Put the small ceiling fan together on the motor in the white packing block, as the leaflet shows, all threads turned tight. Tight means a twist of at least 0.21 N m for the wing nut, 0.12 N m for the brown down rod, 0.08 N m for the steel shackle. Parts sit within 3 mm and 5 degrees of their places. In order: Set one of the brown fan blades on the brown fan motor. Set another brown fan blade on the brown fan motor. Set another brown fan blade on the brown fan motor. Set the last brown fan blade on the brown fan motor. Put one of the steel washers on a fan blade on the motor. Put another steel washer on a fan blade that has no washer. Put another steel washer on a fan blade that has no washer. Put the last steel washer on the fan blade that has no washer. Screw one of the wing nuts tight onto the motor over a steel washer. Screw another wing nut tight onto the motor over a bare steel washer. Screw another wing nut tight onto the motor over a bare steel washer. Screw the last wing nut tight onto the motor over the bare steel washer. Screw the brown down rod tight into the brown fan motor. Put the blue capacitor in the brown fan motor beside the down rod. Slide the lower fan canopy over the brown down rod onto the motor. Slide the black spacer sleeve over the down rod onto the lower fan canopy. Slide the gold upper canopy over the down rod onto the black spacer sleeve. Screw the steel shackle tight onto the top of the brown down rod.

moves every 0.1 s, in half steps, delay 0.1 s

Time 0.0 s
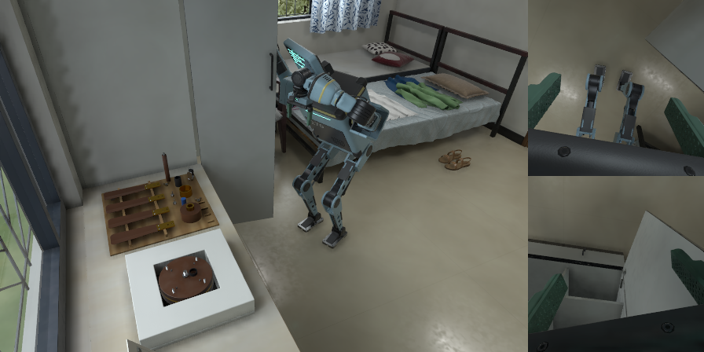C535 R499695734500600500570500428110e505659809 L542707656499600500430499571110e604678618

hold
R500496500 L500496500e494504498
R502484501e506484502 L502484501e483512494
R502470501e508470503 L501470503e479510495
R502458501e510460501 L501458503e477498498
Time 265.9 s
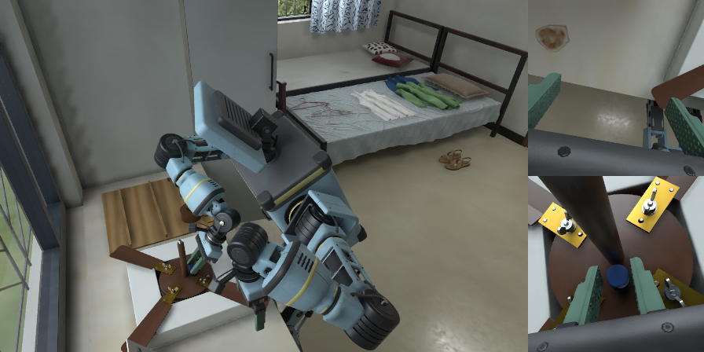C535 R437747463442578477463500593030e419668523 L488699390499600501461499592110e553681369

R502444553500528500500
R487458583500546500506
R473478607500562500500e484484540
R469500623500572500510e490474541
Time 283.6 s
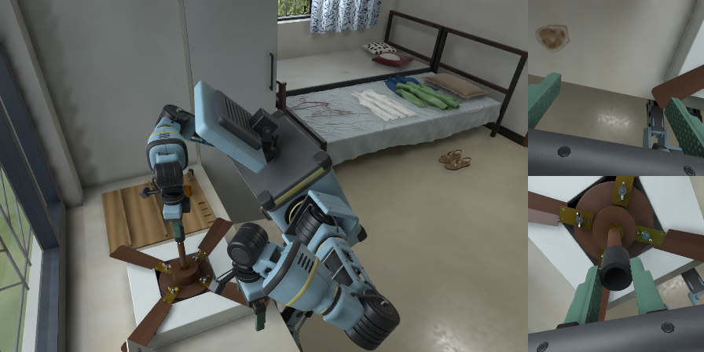C535 R431704461500600501494499600030e420649537 L488699390499600501461499592110e553680369

hold
hold
R500502500
R500506500
R500510500
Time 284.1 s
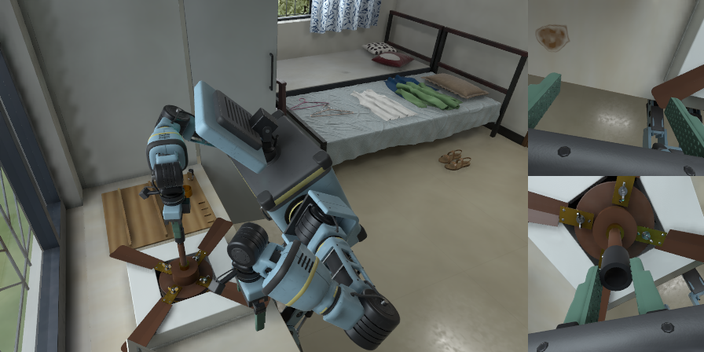C535 R431704461500600501494499600030e420649537 L488699390499600501461499592110e553680369

R500512500
R500512500
R500512500
R500510500
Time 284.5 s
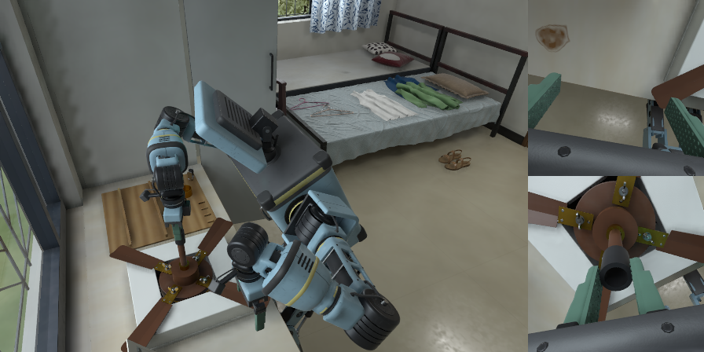C535 R431707461500600501494499600030e420650537 L488699390499600501461499592110e553681369

R500510500
R500510500
R498510500
R498506500
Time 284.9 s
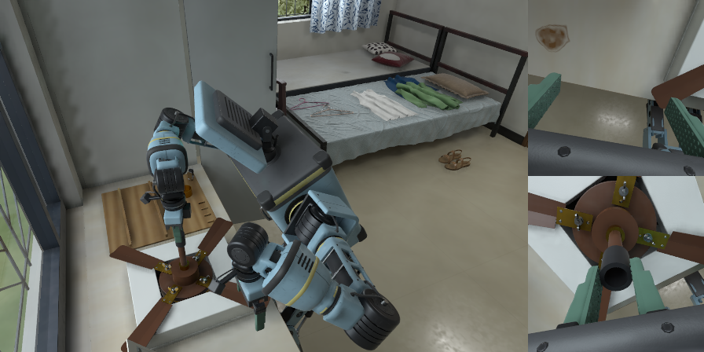C535 R431709461500600501494499600030e419651536 L488699390499600501461499592110e553681369

R500502500
hold
hold
R500516500
R500536500
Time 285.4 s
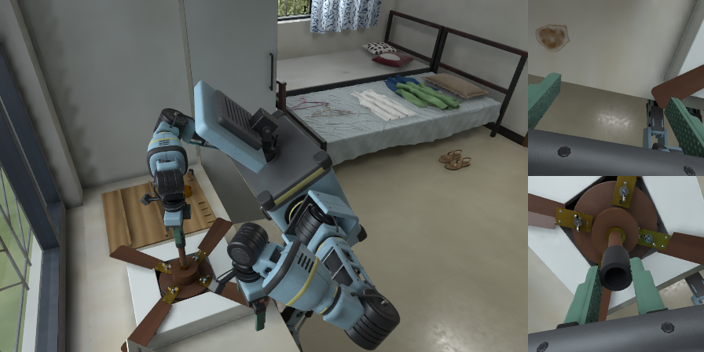C535 R431710461500600501494499600030e419652536 L488699390499600501461499592110e553680369

R500554500e492518497
R500564500e491524495
R500568500e489530492
R500562500e491526495
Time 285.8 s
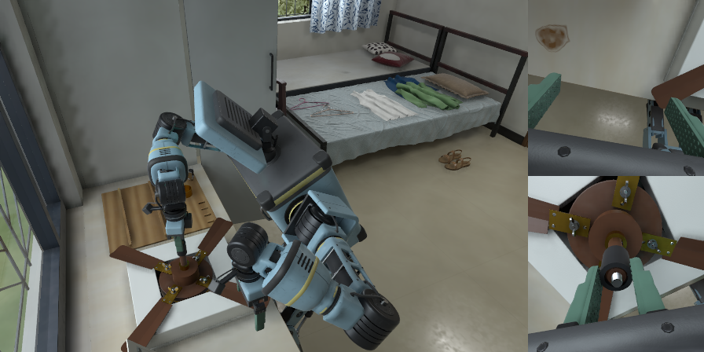C535 R431721461500600501494499600030e417656535 L488699390499600501461499592110e553681369

R500546500
R500528500
R502514500
R500510500
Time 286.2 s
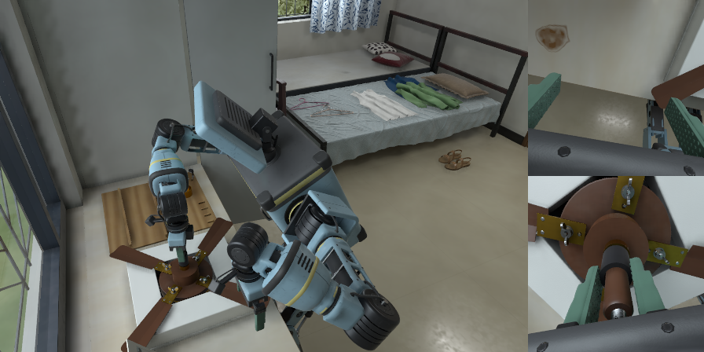C535 R431731461500600501494499600030e415661534 L488699390499600501461499592110e553681369

R500508500
hold
R500508500500500500500
hold
R500500500
hold
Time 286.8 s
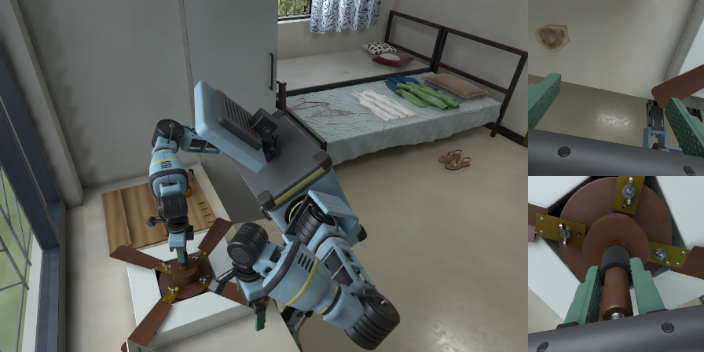C535 R431731461500600500494500600030e415661534 L488699390499600501461499592110e553681369

hold
hold
R500500500500500500518
hold
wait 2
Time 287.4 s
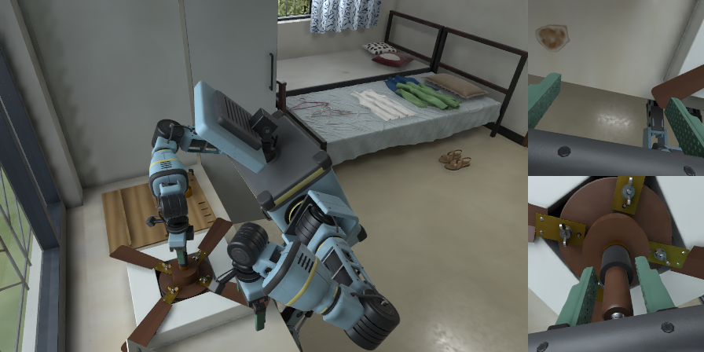C535 R431731461500600500494500600048e415661534 L488699390499600501461499592110e553681369

hold
R500490500
R500474500
R500440500
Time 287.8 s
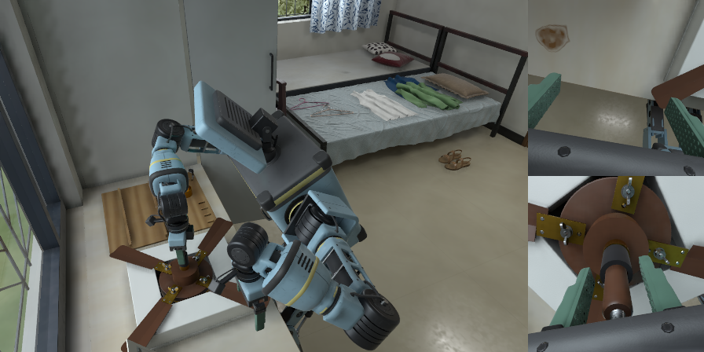C535 R431730461500600500494500600048e415661535 L488699390499600501461499592110e553681369

R499408504e514456512
R497400522e512450530
R493412545500500500503e502458551
R486450577e488474577
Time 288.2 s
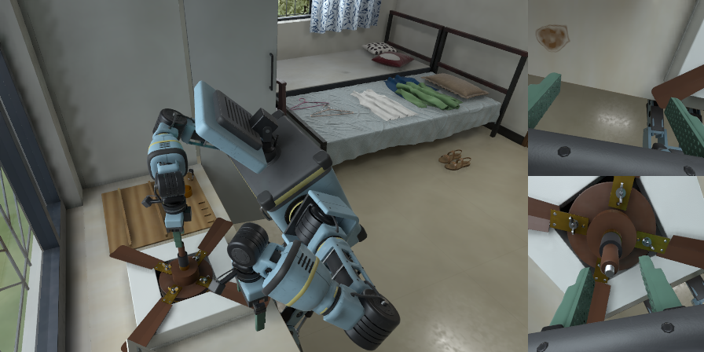C535 R431711464500600500494500600048e417653538 L488699390499600501461499592110e553680369

R482488604500502500504e478490602
R480522618e476506614
R479540620502502498505e478520616
R480548618e484530615
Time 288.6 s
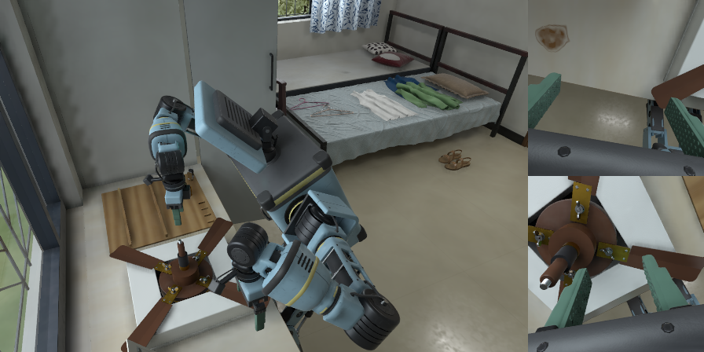C535 R427710487499600500495500600060e414650559 L488699391499600501461499592110e553681369

R480552618500500500505e494534618
R482552619500500500500e504538620
R482548619500502498505
R480550618
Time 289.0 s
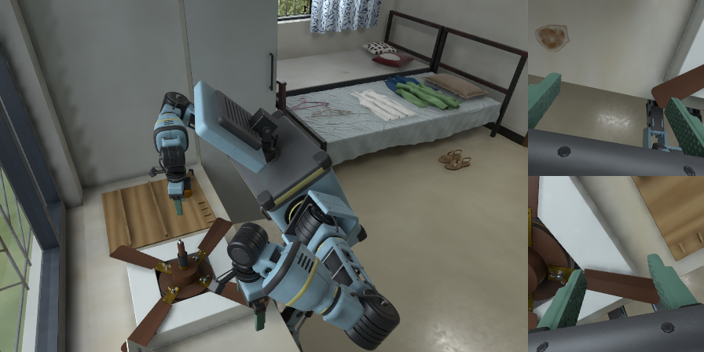C535 R422721513500600500496500600070e412657586 L488699390499600501461499592110e553681369

R480550616502502500505
R478550616e549554617
R476550616500500500504e564556613
R476550616e575562607
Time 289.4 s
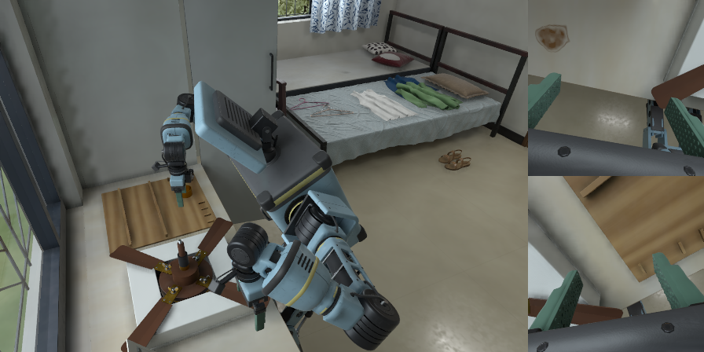C535 R418733539500600500497500600079e420670612 L488699390499600501461499592110e553681369

R478550616500502500500
R480550616
R484550617
R484548617500502500500
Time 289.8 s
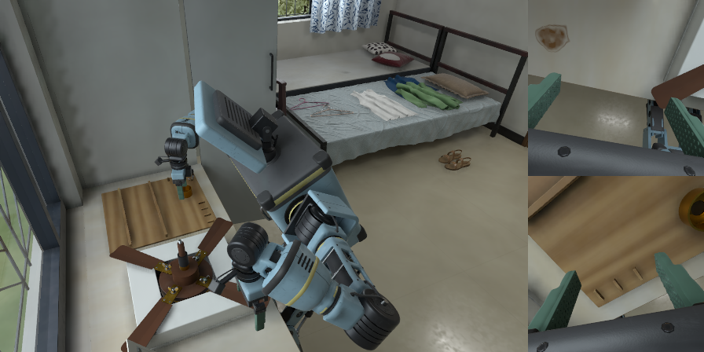C535 R413744565500600500498500600079e438685635 L488699390499600501461499592110e553681369

R482550617
R482550606e584540531
R482548590e566534520
R486538563
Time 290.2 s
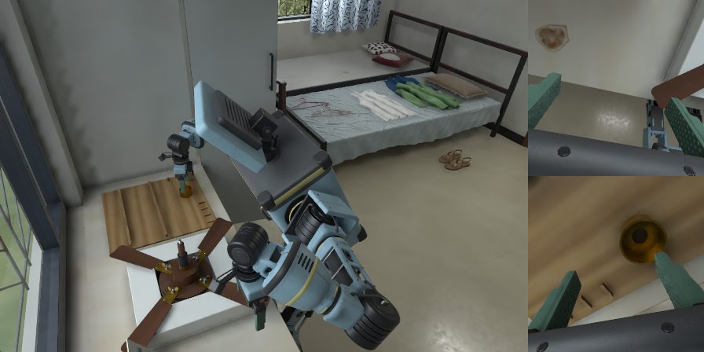C535 R410755589500600499499501600079e460696646 L488699391499600501461499592110e553681369

R493526533
R498514514
hold
hold
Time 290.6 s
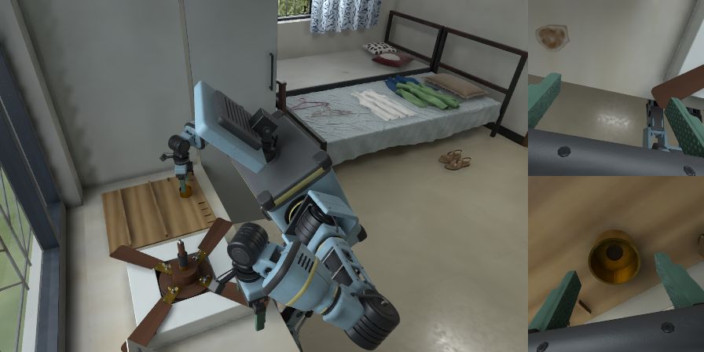C535 R408760596500600500499500600079e466698647 L488699390499600501461499592110e553681369

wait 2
R500506498
R498514498500502498496
R498524498
R498530498500502500496
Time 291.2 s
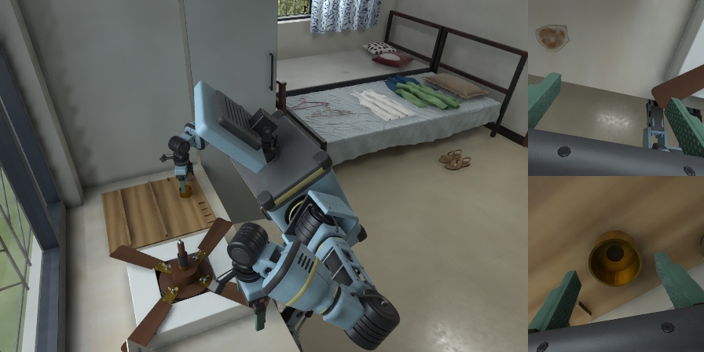C535 R408761596500600500499500600078e465698647 L488699390499600501461499592110e553681369

R498530500
R500524500
R500516498
R500508500
